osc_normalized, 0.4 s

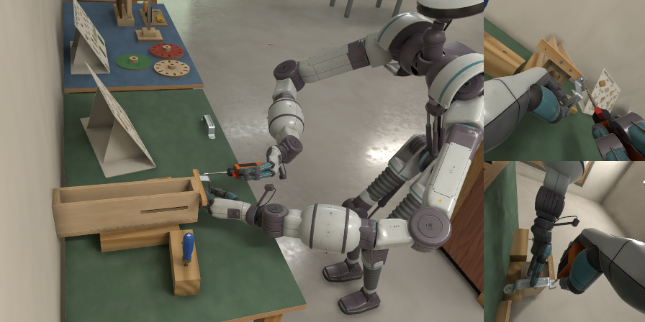R 768 122 962, 99 6 -14, 1 87 49, 36, tips 13 30 152, 29 83 155, 7 88 154. L 869 129 897, 20 -95 -24, -98 -20 0, 2, tips 21 -50 152, 30 -72 154, 6 -74 154. Base. Camera 1193 1219 1888, -29 -75 -60, -96 26 13

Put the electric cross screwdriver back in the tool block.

[0.008, 0.002, 0.001, 0.000, 0.000, 0.000, 0.65, 0.000, 0.000, 0.000, 0.000, 0.000, 0.000, 0.000, 0.000, 0.000, 0.000, -0.003, -0.001, -0.003, 0.004, 0.005, 1.00, 0.000, 0.000, 0.000, 0.000, 0.000, 0.000, 0.000, 0.000, 0.000, 0.000, 0.000, 0.000]
